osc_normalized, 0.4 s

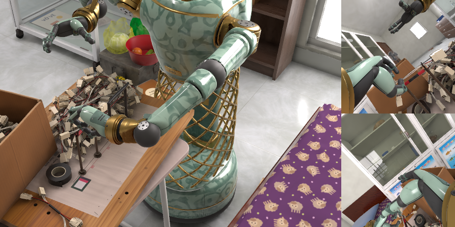R 433 -92 322, 61 79 -4, 79 -61 3, 81, tips 13 -10 103, 18 89 104, 3 90 105. L 521 -5 170, 4 -65 -76, -18 74 -64, 9, tips 14 -24 90, 15 -55 92, 5 -37 62. Camera 1045 581 855, -65 -41 -64, -55 83 2

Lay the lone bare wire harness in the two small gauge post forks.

[0.000, 0.003, 0.000, 0.000, 0.000, 0.000, -1.00, 0.000, 0.000, 0.000, 0.000, 0.000, 0.000, 0.000, 0.000, 0.000, -0.152, 0.320, 0.244, 0.195, -0.208, 0.071, 0.78, 0.000, 0.000, 0.000, 0.000, 0.000, 0.000, 0.000, 0.000, 0.000]
